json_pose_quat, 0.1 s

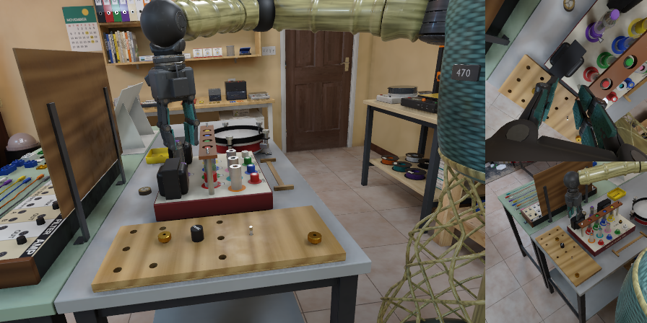R 743 -123 200, -1 -1 -100, -89 -45 1, 39. Base. Camera 657 528 361, -7 -94 -33, -99 9 -6
{"arm": {"position": [0.743, -0.123, 0.200], "rotation": [0.008, 0.851, -0.525, -0.001], "gripper": 0.039}, "base": [0.000, 0.000, 0.000]}

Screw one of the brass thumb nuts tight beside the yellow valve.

{"arm": {"position": [0.760, -0.076, 0.187], "rotation": [0.004, 0.886, -0.464, -0.003]}}
